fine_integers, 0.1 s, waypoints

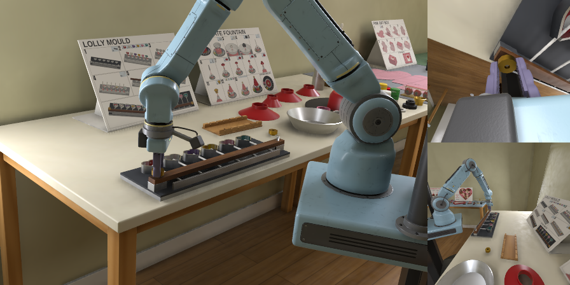R 509 161 845, 0 0 -100, 19 -98 0, 27. Base. Camera 145 1149 1303, 22 -91 -34, -96 -26 7
50850,16115,84549,31263,2977,-47,2709,0,0,0

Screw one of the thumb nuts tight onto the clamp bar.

51316,16079,84553,31384,-1262,-48,2039,-8,-24,-2
